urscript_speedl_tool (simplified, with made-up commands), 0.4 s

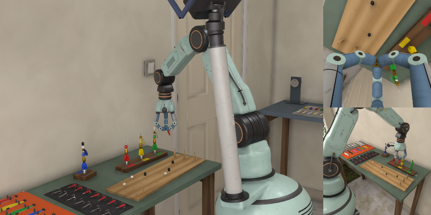R 8 505 1789, 0 100 -1, -84 1 54, 5, tips 0 -11 133, 9 5 132, -9 6 133. Base. Camera 679, -1 22 98, 100 2 0

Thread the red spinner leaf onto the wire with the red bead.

speedl(in_tool([0.189, 0.210, -0.004, 0.00, -0.01, 0.94]), a=5)
rq_move(255)
set_thumb([0.000, 0.000, 0.000])
set_index([0.000, 0.000, 0.000])
set_middle([0.000, 0.000, 0.000])
set_base([0.000, 0.000, 0.000])
